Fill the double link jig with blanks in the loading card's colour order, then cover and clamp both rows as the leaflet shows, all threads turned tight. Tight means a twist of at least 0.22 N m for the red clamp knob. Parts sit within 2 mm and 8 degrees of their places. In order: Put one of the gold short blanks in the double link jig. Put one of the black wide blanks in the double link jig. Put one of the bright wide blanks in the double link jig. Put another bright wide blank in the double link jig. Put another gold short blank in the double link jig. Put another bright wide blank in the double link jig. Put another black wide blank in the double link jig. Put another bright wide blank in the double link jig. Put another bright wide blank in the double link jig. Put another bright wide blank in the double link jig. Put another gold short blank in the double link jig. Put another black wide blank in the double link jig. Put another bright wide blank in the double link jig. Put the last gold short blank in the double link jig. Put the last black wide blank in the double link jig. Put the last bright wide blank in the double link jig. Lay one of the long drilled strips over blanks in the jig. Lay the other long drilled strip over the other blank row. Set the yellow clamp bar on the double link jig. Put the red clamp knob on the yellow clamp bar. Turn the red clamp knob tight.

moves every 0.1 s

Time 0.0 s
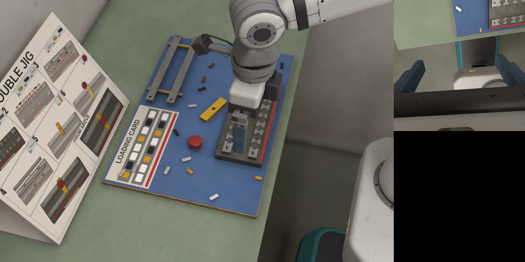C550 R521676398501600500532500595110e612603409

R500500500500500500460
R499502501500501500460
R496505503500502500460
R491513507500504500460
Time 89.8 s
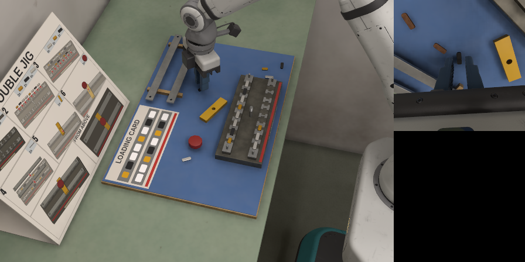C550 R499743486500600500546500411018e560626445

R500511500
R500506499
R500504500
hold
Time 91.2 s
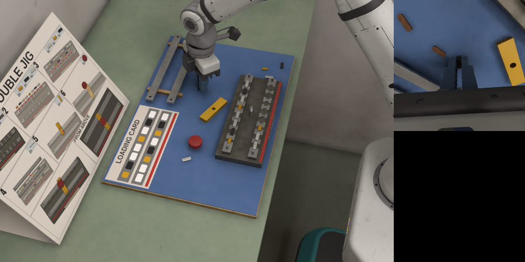C550 R499744486500600500546500411007e559627446

R501485499
R500482500
R500487500
R500495500
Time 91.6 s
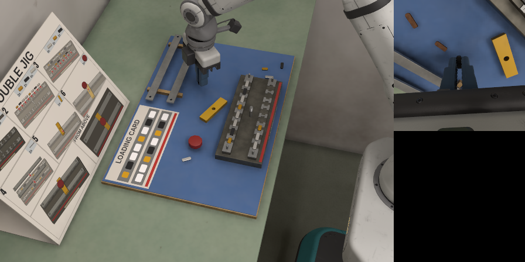C550 R499739486500600500546500411007e561625444

hold
hold
R503497497500497500500
R508493493500493500500
R516489486500487500500
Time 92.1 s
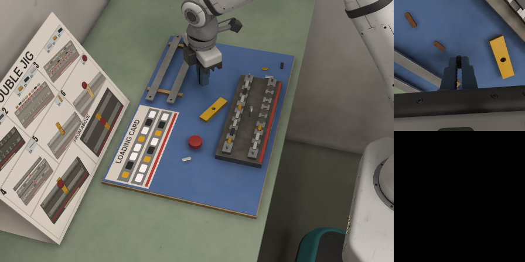C550 R500738485500600500550500413007e563624443

R523487479500483500500
R529486473500481500500
R533486470500480500500
R535487469500480499500
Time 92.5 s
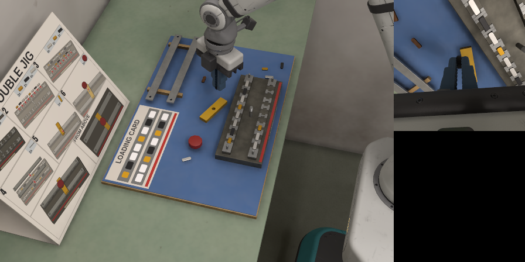C550 R511732475499600500570501429007e573615436

R536488468500480499500
R535491468500480499500
R534494469499480500500
R531500472499481500500
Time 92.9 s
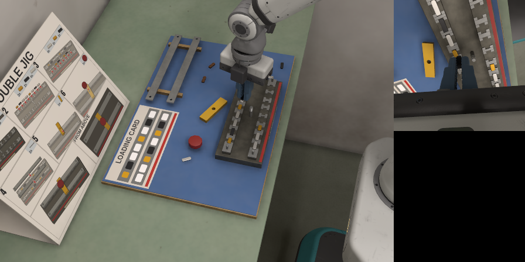C550 R526728462500600500588501452007e586608426

R527506476500481499500
R519515482500485499500
R512521489500490500500
R506520495499495500500
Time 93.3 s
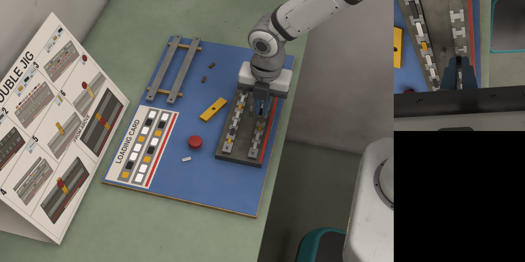C550 R534734454500600500596500472007e590607423

R502514498
R500508500
R500505500
R500503500
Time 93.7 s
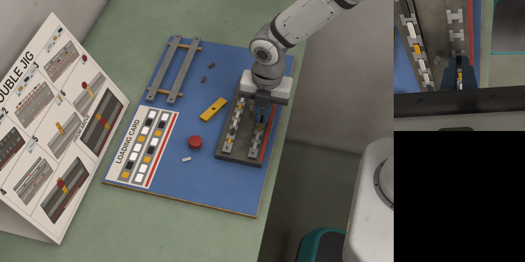C550 R535738454500600499596500474007e587608425

R500502500
hold
hold
R500501500500500500511
hold
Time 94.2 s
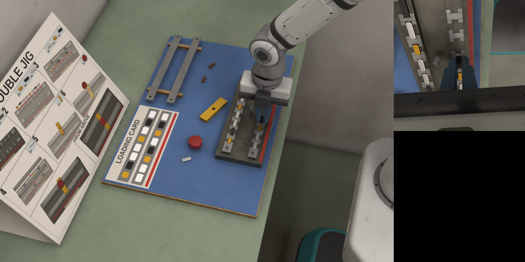C550 R535738454500600500596500473007e587608425

hold
hold
hold
hold
R500499500
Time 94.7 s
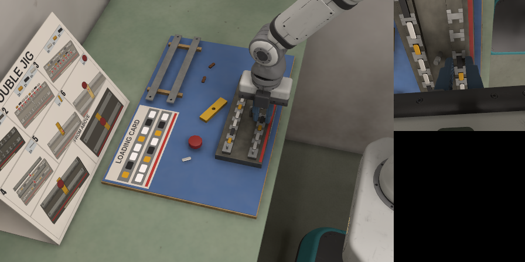C550 R535738454500600500596500474018e587608425

R501495500
R499492499500497500500
R496491498501493500500
R491493496501485500500
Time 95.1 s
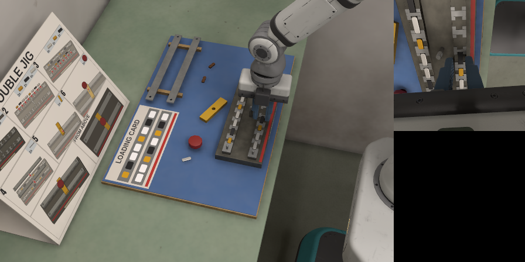C550 R534735453500600500598500480018e588607424

R486495493500477500500
R482497491500472500500
R478498489500471500500
R476499488500470500500
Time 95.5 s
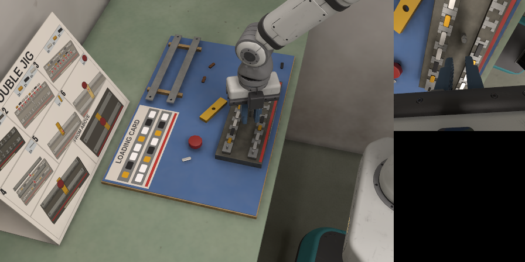C550 R526734449500600500598500519018e585608423

R476499487500470500500
R476500487500470500500
R476500487500471500500
R476501487500471500500
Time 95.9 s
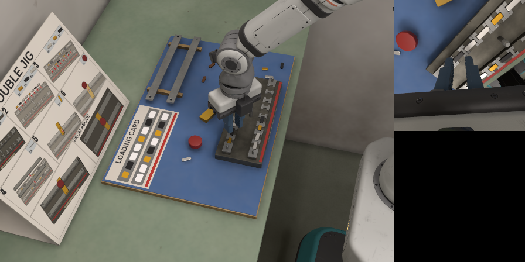C550 R516734444500600500581500558018e579610422

R476501488500471500500
R476501488500470500500
R476501488500470500500
R476502487499470500500
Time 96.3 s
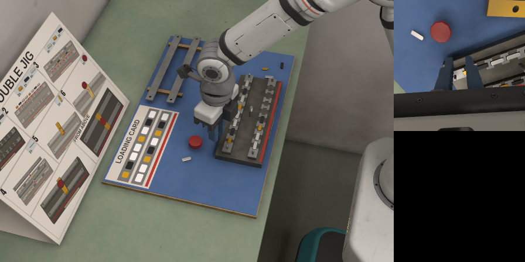C550 R506735439500600500550499587018e573612421

R476502487499471500500
R476503487500471500500
R475503487500470501500
R477503488500470501500
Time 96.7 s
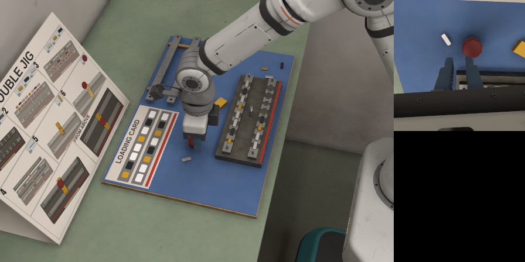C550 R496736433500600500509500600018e566616420

R480504490500471500500
R485505492500475500500
R489506494500481500500
R494504497500488500500
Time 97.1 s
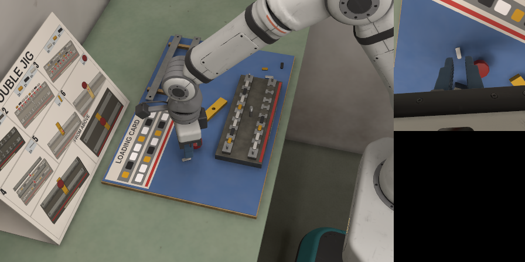C550 R490738430501600500477500597018e560619419

R497502499
hold
hold
hold
R500508500500498501500
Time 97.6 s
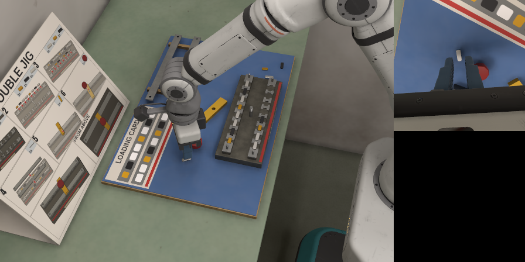C550 R490739430500600500474500597018e559619419

R500515499500496501500
R500516499500496500500
R499510500
R500506500
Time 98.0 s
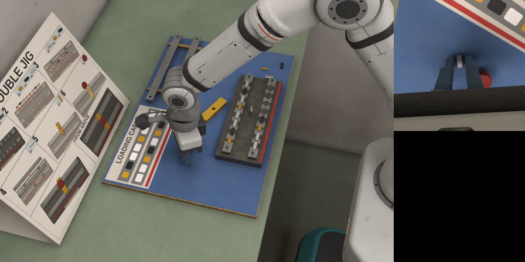C550 R490744430500600500470500595018e557621419

hold
R500501500
hold
R500500500500500500482
hold
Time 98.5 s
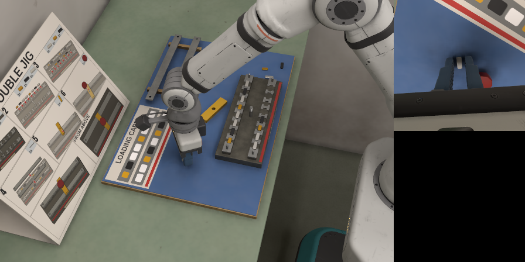C550 R490745430500600500470500595012e556621419

hold
hold
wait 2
R500498500
R500495500
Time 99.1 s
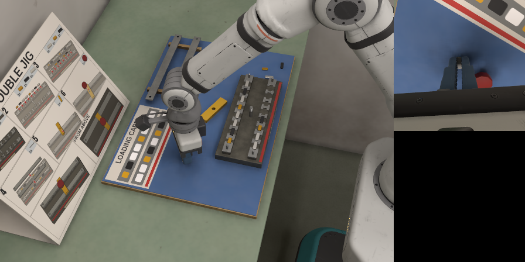C550 R490745430500600500470500595007e556621419

R500489500
R501483500
R501484500
R500491500
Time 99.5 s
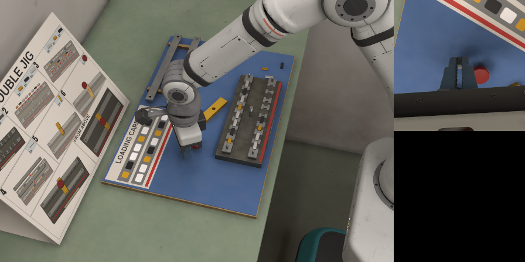C550 R490739430500600500470500595007e559619418

hold
hold
hold
R503496502500505500500
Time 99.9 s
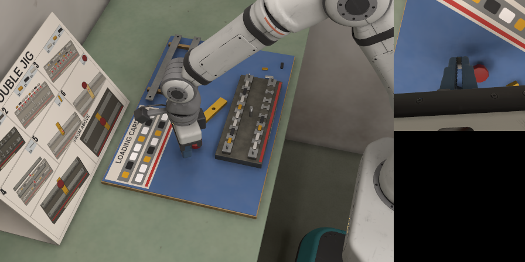C550 R490739430500600500470500595007e559619418

R506493504500511500500
R512490508500520500500
R517490511500526500500
R521490513500530500500
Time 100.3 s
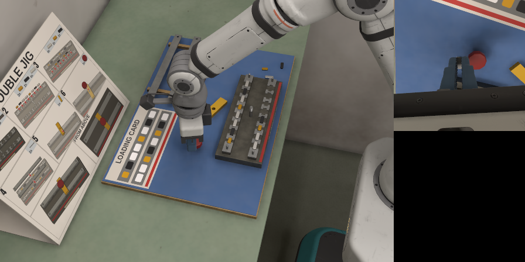C550 R494736433500600500495500600007e564616419

R524490515500530500500
R526490516500530500500
R526490517500530500500
R525490516500531499500
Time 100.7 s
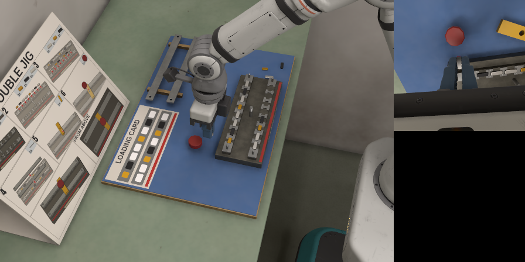C550 R504731439499600500538500593007e573612421

R525491516500530499500
R526492516500530500500
R526492516500530500500
R525493516500530500500
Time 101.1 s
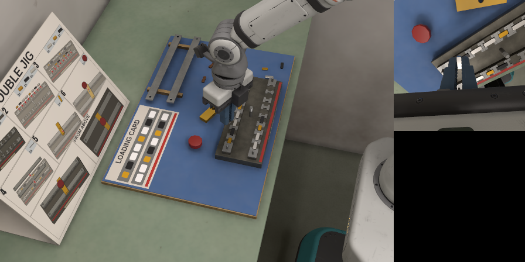C550 R515728446500600500573500568007e581609421

R525495516500530500500
R525496517500530500500
R526497517500530500500
R526500516500530499500
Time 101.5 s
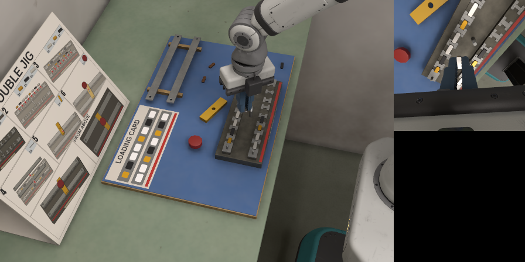C550 R525726453500600500595500531007e589607422

R525503516500530499500
R523508514500530500500
R519512513500529500500
R514518509500523500500
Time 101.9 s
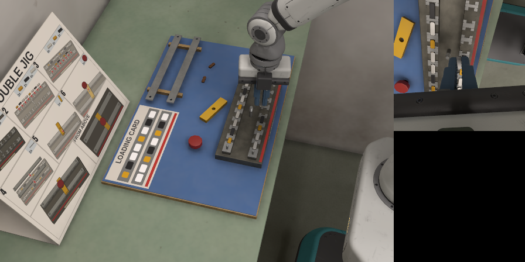C550 R534729459500600500599500488007e592606423

R508522506500516500500
R504520502500508500500
R501513500
R501508500
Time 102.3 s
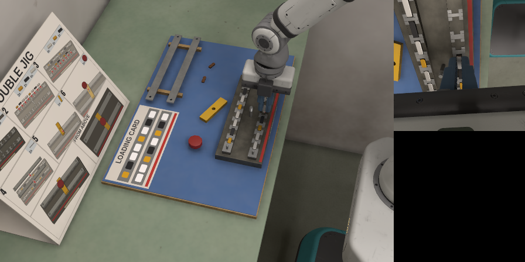C550 R537737460500600500596500474007e588608427

R500505500
R500503500
R500502500
hold
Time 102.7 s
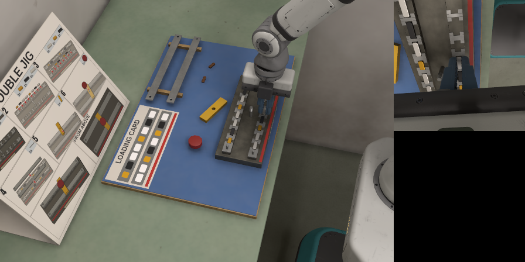C550 R537738461500600500597500474007e587608427

hold
R500501500500501500511
hold
hold
hold
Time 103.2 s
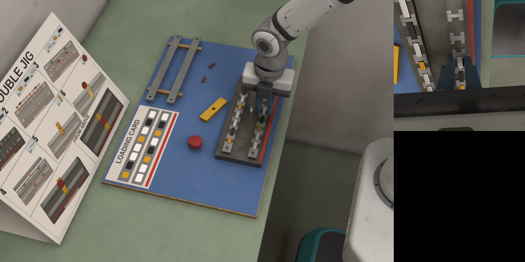C550 R536738461500600500596500473017e587608428

hold
hold
R500499500
R500495500
R500491502500502500500
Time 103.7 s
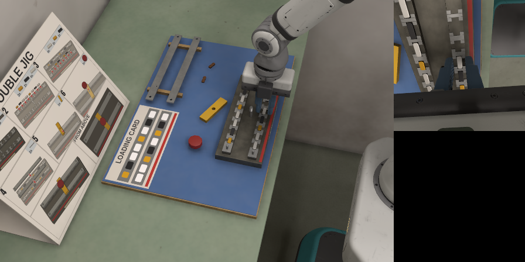C550 R537738461500600500596500473018e587608427

R501490506500507500500
R502490514500516500500
R503491523500525500500
R503492532500530500500
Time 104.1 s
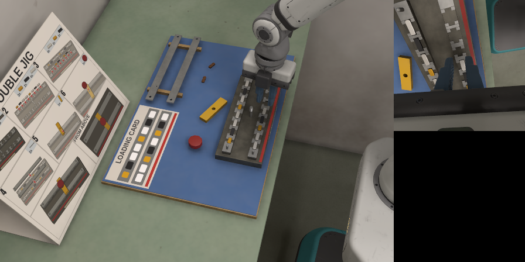C550 R537734466500600500589500454018e589608428

R504494538500531500500
R504495542500532500500
R505497542500532500500
R504499542501532500500
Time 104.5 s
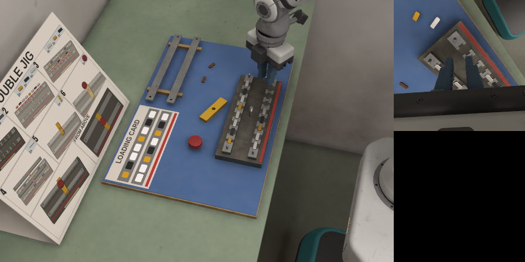C550 R539732482500600499559500419018e588610435

R504503542501531500500
R504506540501531500500
R504511536500531500500
R503513528500528500500
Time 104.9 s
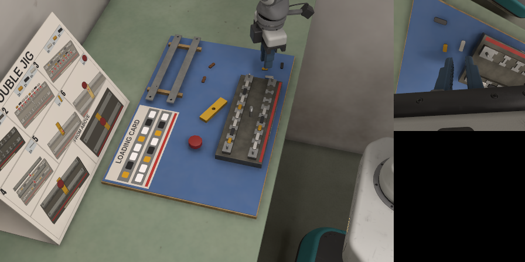C550 R540734498500600500518500402018e585614445

R502514518500521500500
R501511510501512500500
R501505504501505500500
hold
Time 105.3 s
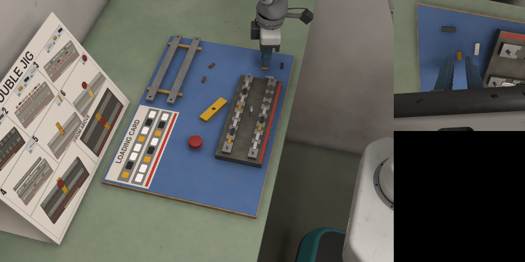C550 R541739504500600500497500400018e583616450

hold
hold
R500509500
R500516499500501500500
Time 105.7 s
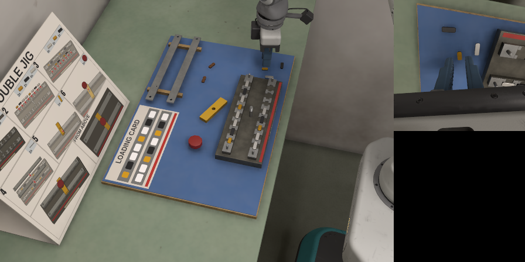C550 R541739504500600500497500400018e582617450

R500516500
R500510500
R500506500
R500504500
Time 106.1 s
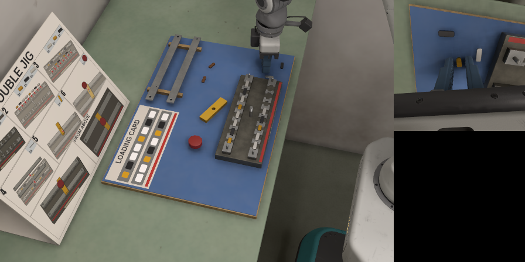C550 R541745504500600500496500400018e580619452

hold
R500500500
R500499500500500500482
hold
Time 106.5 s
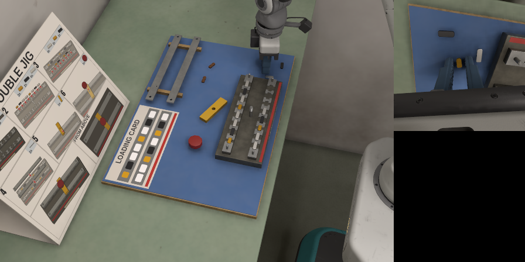C550 R541745504500600500496500400018e580619453

hold
R500500500
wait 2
R500499500
R500496500
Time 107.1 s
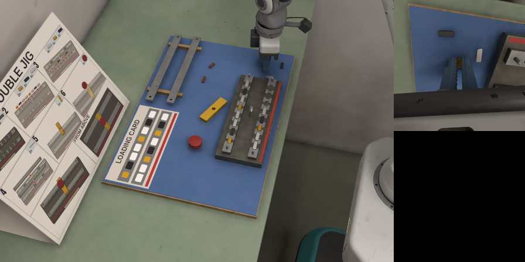C550 R541745504500600500496500400007e580619453

R500492500
R500486500
R500483500
R500487500
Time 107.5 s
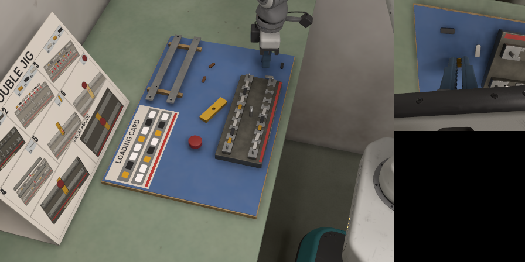C550 R541740504500600500496500400007e582617450

hold
hold
hold
R500497496500496500500
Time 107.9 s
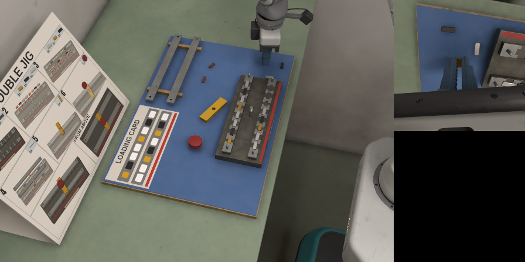C550 R541739504500600500496500400007e583617450

R500493493500490500500
R499489486500482500500
R499488481500476500500
R498489475500474500500
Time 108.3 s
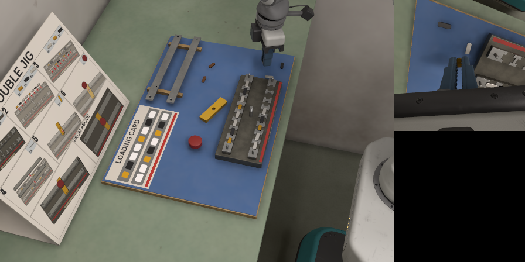C550 R540735499500600500519500402007e585614445

R498490472500473499500
R498492470500473499500
R498494470499473500500
R498497470499473500500
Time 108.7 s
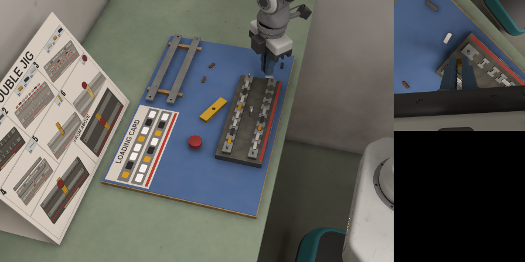C550 R540732487500600500555500416007e587610437

R498500471500472500500
R498501471500472500500
R498503471499473500500
R498504473499473500500
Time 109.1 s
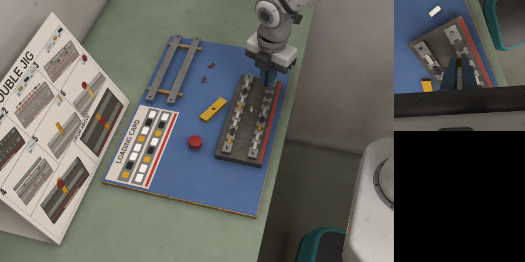C550 R539732475500600500583500444007e589608431

R498505477500474500500
R499506484500479500500
R499507490500486500500
R500509495500493500500
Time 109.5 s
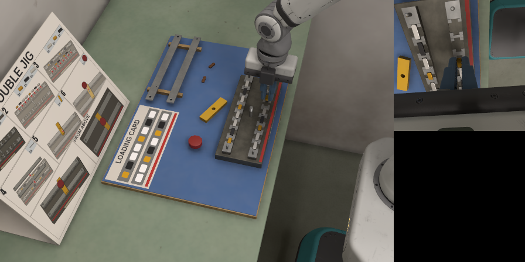C550 R538735468500600500596500472007e589608429

R500510498
R500508500
R500506500
R500503500
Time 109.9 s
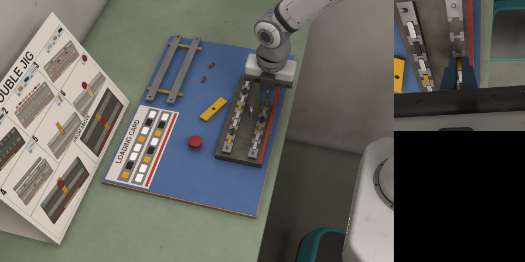C550 R538738467500600500596500474007e587609430

R500502500
hold
hold
R500501500500500500511
hold
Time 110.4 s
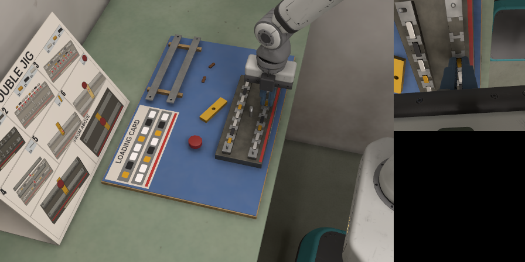C550 R538738467500600500596500474009e587609430

hold
hold
R501499500
R501495500
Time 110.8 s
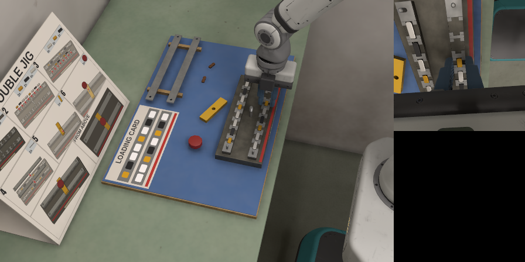C550 R538738467500600500596500474018e587609430

R501491503
R502489507500499500500
R506490516
R510490527500498500500
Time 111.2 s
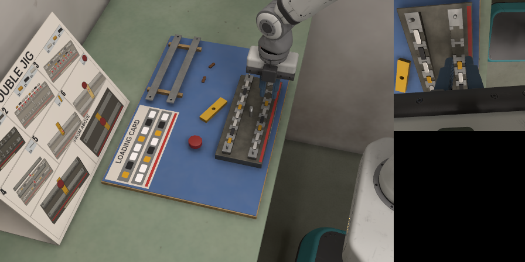C550 R540734471500600500597500475018e589608430

R513492536500497500500
R515494543500497500500
R517498547500497499500
R518501549501497499500
